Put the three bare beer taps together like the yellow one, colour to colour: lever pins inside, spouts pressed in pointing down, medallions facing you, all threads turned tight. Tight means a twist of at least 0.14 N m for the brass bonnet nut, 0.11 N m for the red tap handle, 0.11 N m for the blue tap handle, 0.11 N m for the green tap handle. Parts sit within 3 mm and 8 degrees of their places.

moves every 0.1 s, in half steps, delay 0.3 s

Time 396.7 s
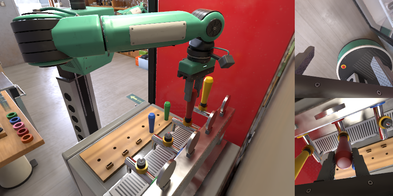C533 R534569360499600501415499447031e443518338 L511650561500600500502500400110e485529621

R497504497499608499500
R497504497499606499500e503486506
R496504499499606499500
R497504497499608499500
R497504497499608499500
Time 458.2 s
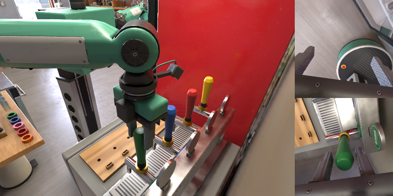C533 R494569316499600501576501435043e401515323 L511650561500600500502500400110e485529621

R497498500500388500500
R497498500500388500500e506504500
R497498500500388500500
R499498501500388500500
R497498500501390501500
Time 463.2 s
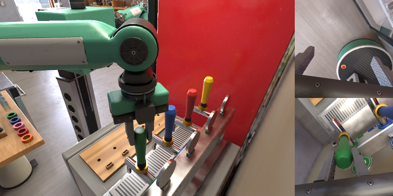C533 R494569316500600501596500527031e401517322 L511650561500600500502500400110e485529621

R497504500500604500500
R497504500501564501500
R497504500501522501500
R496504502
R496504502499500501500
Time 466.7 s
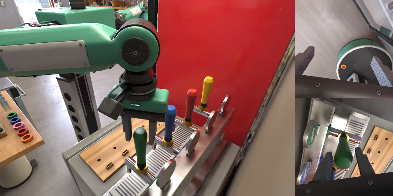C533 R494569316499600501401499511043e402521321 L511650561500600500502500400110e485529621

R499498501500396500500
R497498500501436501500
R497498500501478501500
R497500500500496500500
R497500503499500499460
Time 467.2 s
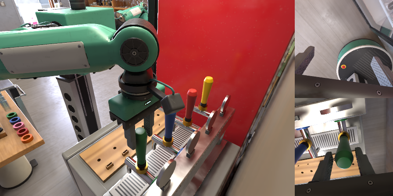C533 R494569316500600501439501420043e402523321 L511650561500600500502500400110e485529622

R497498503500500500460
R497498500500500500467
hold
R497498500500508500500
R497498500500548500500
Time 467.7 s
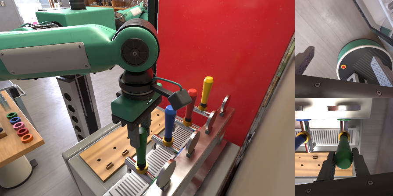C533 R494569316500600501448501415031e402523321 L511650561500600500502500400110e485529622

R497500500500588500500e501492501
R497500500497608500500
R497502500499610501500
R497502500499610501500
R496502499499612501500e506490503
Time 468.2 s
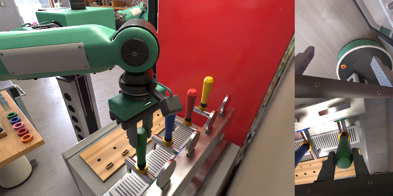C533 R494569316500600502422501437031e401523321 L511650561500600500502500400110e485529622

R496504499499612501500
R494504500499612501500
R494504500499612501500
R494504500500612503500e506492503
R496504502501610501500
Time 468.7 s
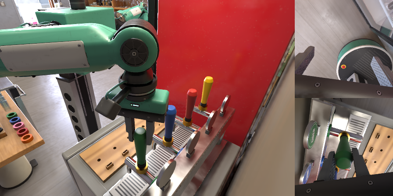C533 R494569316501600501406500535031e401521321 L511650561500600500502500400110e485529621

R496504502501610501500
R496504502501612501500
R496504502501612501500e506492503
R496504502500612500500
R496504502500612500500
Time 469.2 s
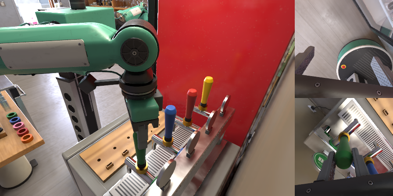C533 R494569315500600500483500599031e401520322 L511650561500600500502500400110e485529621

R496502502500612500500e506490503
R497502500500610500500
R497502500499610501500
R497502500499612501500
R497502500499612501500
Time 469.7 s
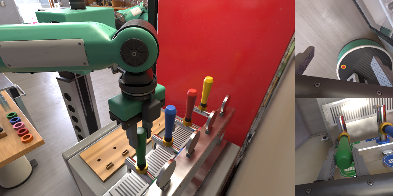C533 R494569315500600501577500563031e401518322 L511650561500600500502500400110e485529621

R496502502500612500500e506490503
R496502502500612500500
R497502500499604501500
R497502500500564503500
R497502500501522501500
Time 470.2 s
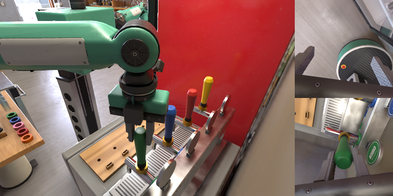C533 R494569316500600501594501465031e401516323 L511650561500600500502500400110e485529621

hold
R496502502500500500500
hold
hold
R497502500501498501512
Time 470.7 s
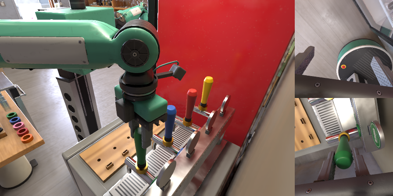C533 R494569316500600501565501424031e402515323 L511650561500600500502500400110e485529621

hold
hold
R497498500500500500500
R496498502500492500500
R496498502500454500500e504498501
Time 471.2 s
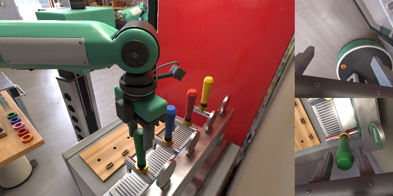C533 R494570316499600501566501425043e402515323 L511650561500600500502500400110e485529621

R497498500500412500500
R499496499500392500500
R497498500501388501500
R497500500503388500500e506502500
R497498500501390499500
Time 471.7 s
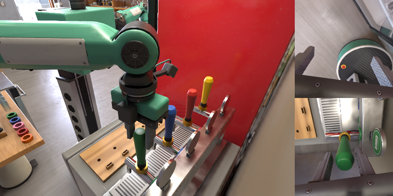C533 R494570316499600501587501451043e402516323 L511650561500600500502500400110e485529622

R499496501500390500500
R499498501500388500500
R499498501501388499500
R497500500500388500500
R497498500500390500500e503502500
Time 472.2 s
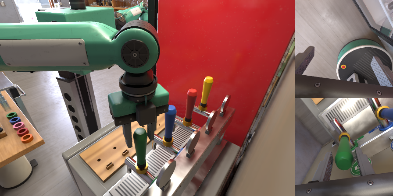C533 R494569316499600501587501550043e402517322 L511650561500600500502500400110e485529621

R497498500501390501500
R499496501503388500500
R499498501503388500500
R497498500500388500500e503502500
R497498500500390500500
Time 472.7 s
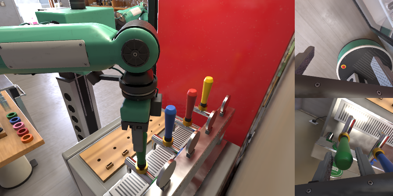C533 R494569316499600500500500600043e402519322 L511650561500600500502500400110e485529621

R497496500500390500500
R497498500501388499500
R499500501503388500500
R499498501501390501500e504500501
R497498500500390500500
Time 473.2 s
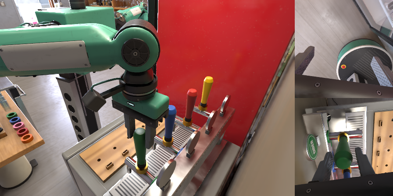C533 R494569316499600500414499550043e402521321 L511650561500600500502500400110e485529621

R497498500500388500500
R497498500500388500500
R497498500501396501500e504502501
R497500500501434501500
R499498501
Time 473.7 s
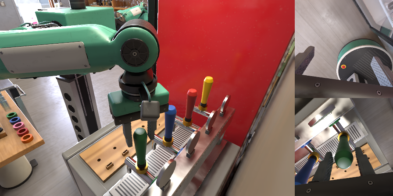C533 R494569316500600501413500450043e402523321 L511650561500600500502500400110e485529621

hold
R496498502500500500460
R497498500500500500460
R497498500500500500467
hold
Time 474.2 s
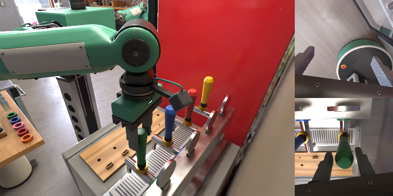C533 R494569316499600501448501415043e402523321 L511650561500600500502500400110e485529622

R497498500499508499500
R497500500499546499500
R497500500499584499500
R497502500500602500500e504494501
R497502500499606501500
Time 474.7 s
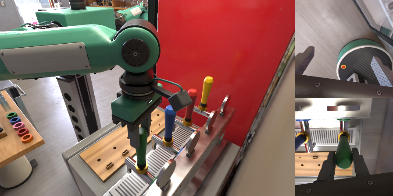C533 R494569316499600501446501416031e402523321 L511650561500600500502500400110e485529622

R497504500499608501500
R496504499499608501500
R496504499499606501500e506490503
R496504499499606501500
R496504499499608501500
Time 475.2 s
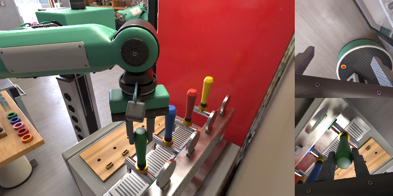C533 R494569316500600501400500491031e401522321 L511650561500600500502500400110e485529621

R494504500500608503500
R494504500500608503500e506492503
R494504500501606501500
R496504502500606500500
R496504502500608500500
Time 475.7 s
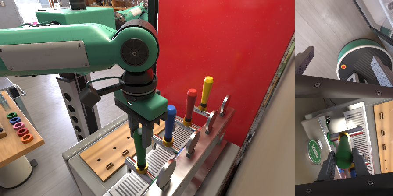C533 R494569316500600500439500579031e401521322 L511650561500600500502500400110e485529622

R496504502501608501500e506492503
R496504502501606501500
R496504502499606501500
R496504502499608501500
R497504500500606500500e506490503
